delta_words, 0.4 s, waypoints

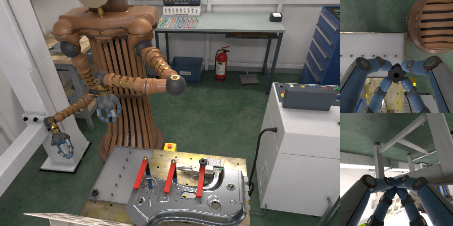R -768 1240 1143, 51 57 -64, 74 -67 -2, 6, tips 0 -14 178, 11 -2 179, 1 11 179, -10 -1 179. L -410 931 1157, 0 100 -1, -56 1 83, 35, tips 0 27 178, 27 0 178, 0 -27 178, -28 0 178. Base. Camera 1233, -3 62 79, 100 5 0

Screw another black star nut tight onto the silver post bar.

R right 0 close 6t500502499i496500498m500497498r504501498 L right 76 up 53 near 67 tipaway 1 ccw 20 close 15t500489495i484501492m501516492r516500492 B500500500
